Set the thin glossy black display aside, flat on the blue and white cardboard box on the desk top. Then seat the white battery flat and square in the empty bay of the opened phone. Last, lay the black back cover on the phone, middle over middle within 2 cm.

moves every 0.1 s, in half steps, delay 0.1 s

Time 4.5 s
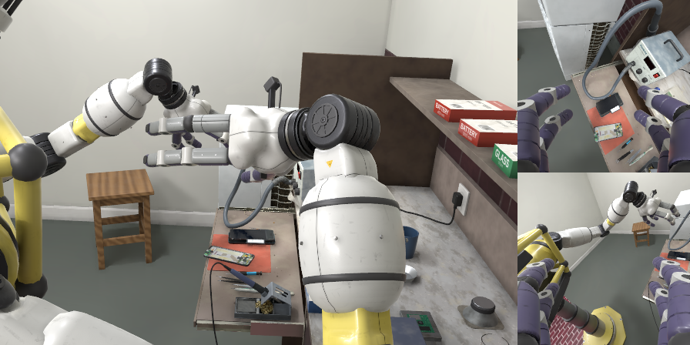C522 R480590492433539563574535558202t529383735i529616735m471616735r471384735e535650367 L472653670540580545589476462140t529583735i529417735m471417735r471583735e340652639

L571594495505468518500e613512468
L571596495505468518500e610512461
L568594495504472515500e604514456
L568598495504474515500e599514453
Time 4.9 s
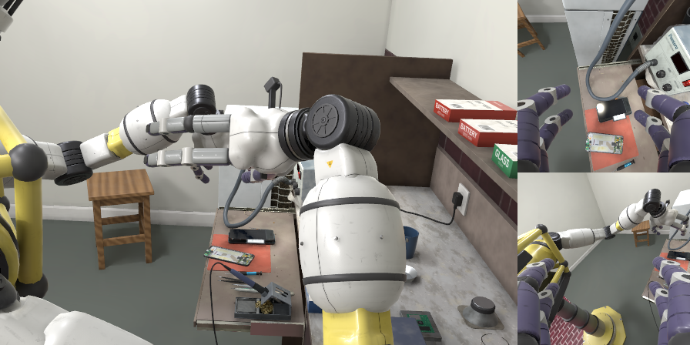C522 R480590492433539563574535558202t529383735i529616735m471616735r471384735e535650367 L486674669518584552598489484140t529583735i529417735m471417735r471583735e364654631

L564598497504476512500e591514450
L562598498503480509500e582514449
L558592500506484506500e573516448
L549584499505488503500e559524448
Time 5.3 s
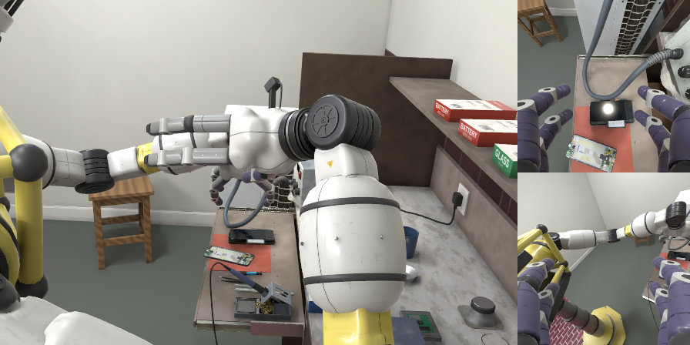C522 R480590492433539563574535558202t529383735i529616735m471616735r471384735e535650367 L498695669500584553600499501140t529583735i529417735m471417735r471583735e384655619

L539572500504492501500e543526454
L529558500503496499500e526524465
L522542500e513520477
L513524499502502497500
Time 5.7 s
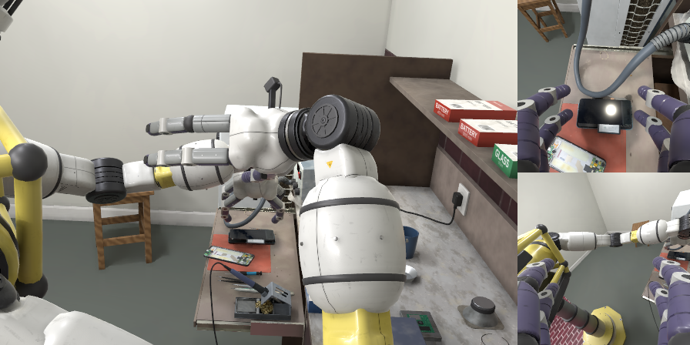C522 R480590492433539563574534558202t529383735i529616735m471616735r471384735e535650367 L503707669495584553600502506140t529583735i529417735m471417735r471583735e392658612

L504508501
hold
hold
hold
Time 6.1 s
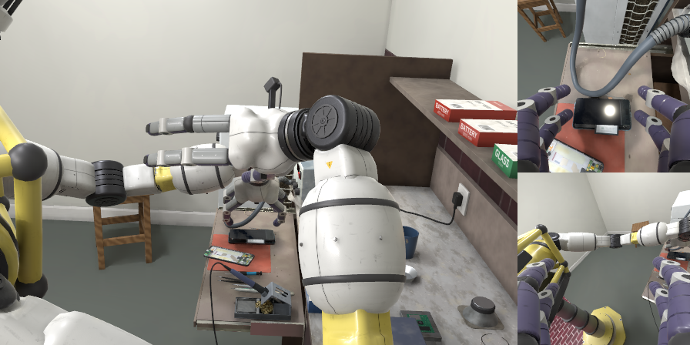C522 R480590492433538563574534558202t529383735i529616735m471616735r471384735e535650367 L505709669497584554600500505140t529583735i529417735m471417735r471583735e392660610

L500504500
L499508502e500514493
L499510502e501518488
L497512501e499520487
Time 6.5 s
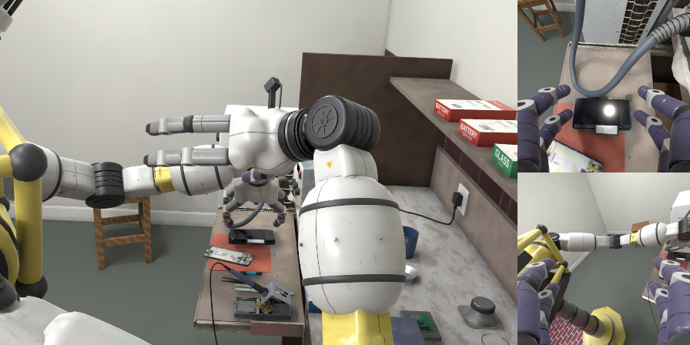C522 R480590492433538563574534558202t529383735i529616735m471616735r471384735e535651367 L504710670497584554600500505140t529583735i529417735m471417735r471583735e392662609

L500508500e499516487
L498510499e498520484
L500512500503502499500e498522484
L499514502e499520487
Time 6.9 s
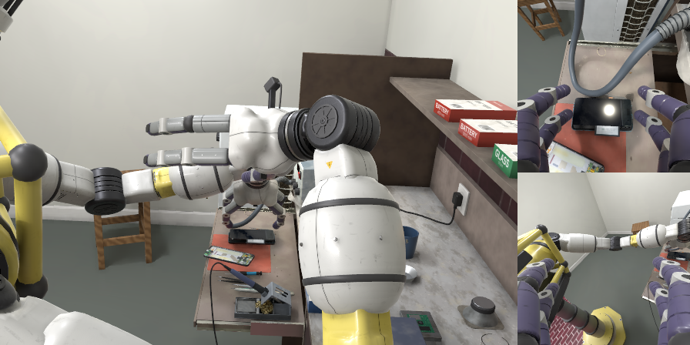C522 R480590492433538563574534558202t529383735i529616735m471616735r471384735e535650367 L504712670498584554600500505140t529583735i529417735m471417735r471583735e392666606

L499510502e499518487
L497510501e500518486
L498512499e500518486
L500512500500502500500e500518486
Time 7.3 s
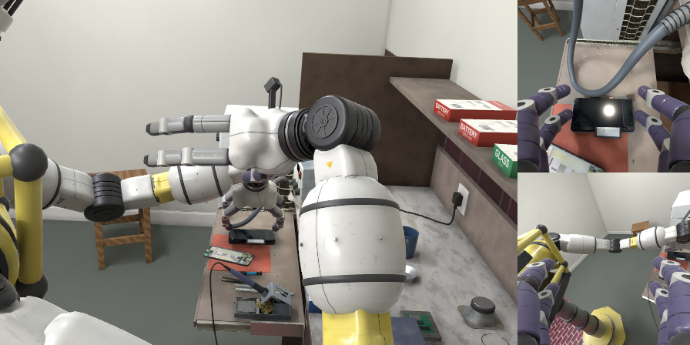C522 R480590492433538563574534558202t529383735i529616735m471616735r471384735e535651367 L504714670498584554600500504140t529583735i529417735m471417735r471583735e392669604

L499512502e500518486
L497510501e500516486
L497510501e500516486
L500510500503500499500e501516484
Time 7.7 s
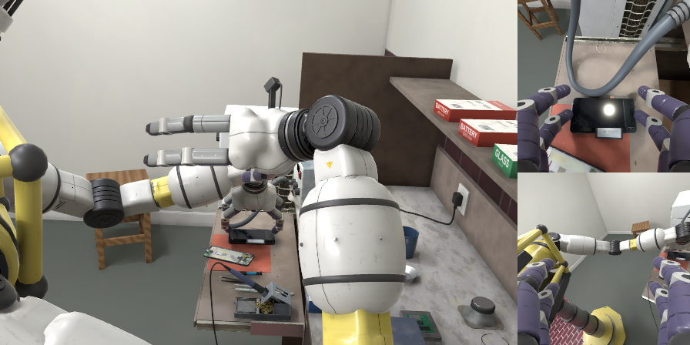C522 R480590492433538563574534558202t529383735i529616735m471616735r471384735e535651367 L503717670499584554600499503140t529583735i529417735m471417735r471583735e392672601

L500510500e502516482
L500506500e504514483
L500506500e506512484
L500504500e504510486
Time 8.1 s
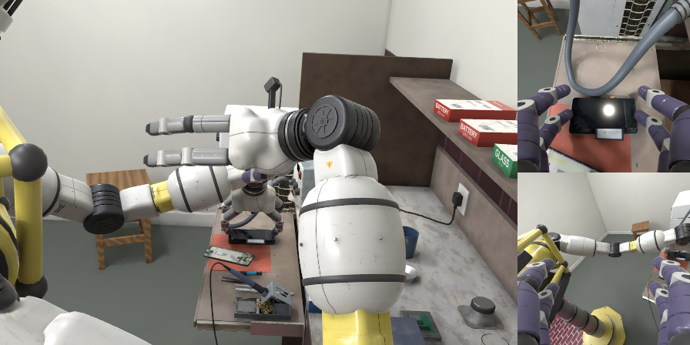C522 R480590492433538563574534558202t529383735i529616735m471616735r471384735e535651367 L503718670499584554600499503140t529583735i529417735m471417735r471583735e393675598

Le506510484
L501504498m500499500r500501500
L500506500e507512483
L500500500500500500500e500500500
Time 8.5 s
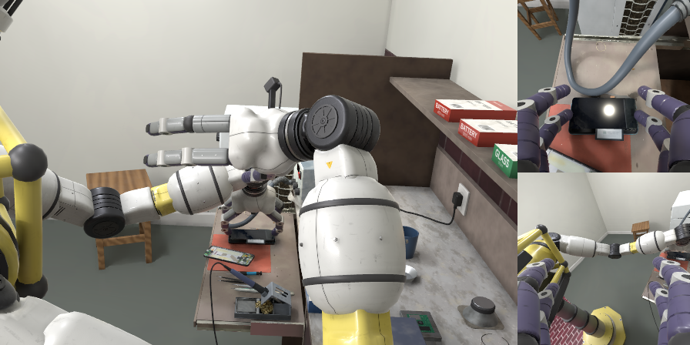C522 R480590492433538563574534558202t529383735i529616735m471616735r471384735e535651367 L504719670499584554600499503140t529583735i529417735m471417735r471583735e394677595

hold
hold
hold
hold
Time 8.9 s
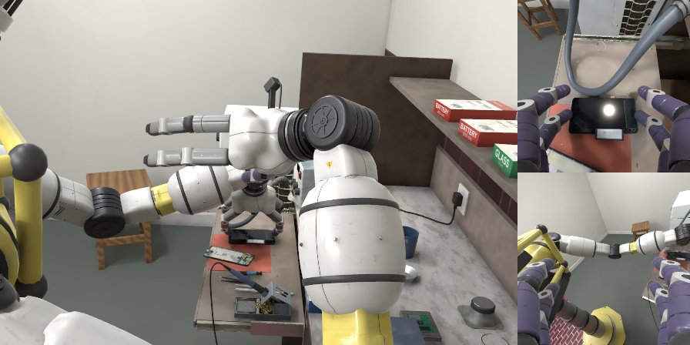C522 R480590492433538563574534558202t529383735i529616735m471616735r471384735e535651367 L504718670499584554600499503140t529583735i529417735m471416735r471583735e394676596

hold
L499498502t500496500i500503500m500503500r500497500e502504494
L500496500t500488500i500511500m500511500r500489500e505506489
L500498500i500511500m500511500r500489500
L500500500502500501500t500492500i500511500m500512500r500489500
